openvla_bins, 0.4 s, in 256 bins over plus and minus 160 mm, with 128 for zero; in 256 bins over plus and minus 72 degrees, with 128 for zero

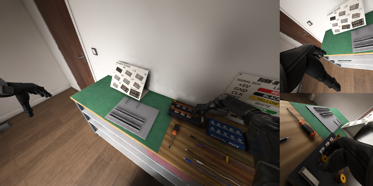R 426 167 697, -5 78 62, -94 -25 23, 25, tips 12 20 104, 20 58 106, 6 58 105, -8 34 55, -18 33 50. L -376 40 352, 0 76 65, 13 64 -75, 81, tips 13 10 103, 18 -89 104, 3 -90 105, -11 -90 102, -24 -88 86. Base. Camera 664, 0 -76 -65

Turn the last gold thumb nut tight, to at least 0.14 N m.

129 127 129 132 131 124 80 128 128 128 128 128 128 128 128 128 128 128 128 128 128 128 128 128 129 128 128 128 255 128 128 128 128 128 128 128 128 128 128 128 128 128 128 128 128 128 128
